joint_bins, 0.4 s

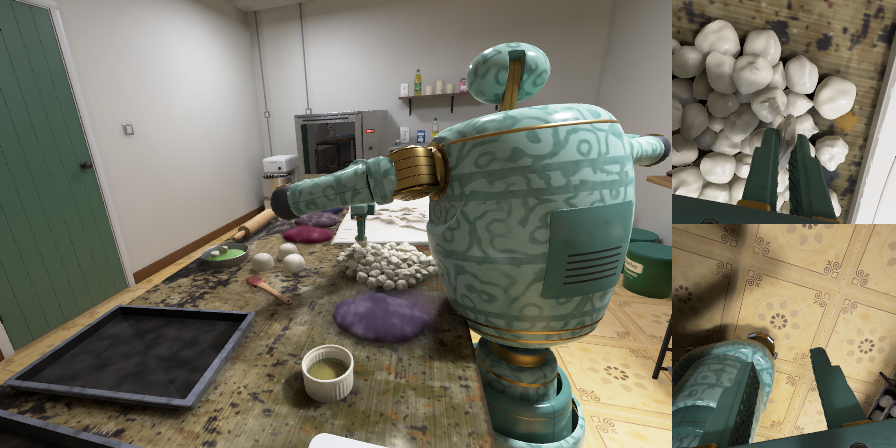R joints 81 81 -62 125 -130 120 4, 402 -370 136, 0 0 -100, -1 -100 0, 40. L joints 76 60 -68 126 119 -121 166, 422 257 71, 0 2 -100, 87 -49 -1, 9. Torso joints 228. Base. Camera -538 555 445, 93 -21 -31, -23 -97 -6

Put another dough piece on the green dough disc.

128 128 128 128 128 128 128 93 140 129 127 129 143 122 133 30 128 128 128 128
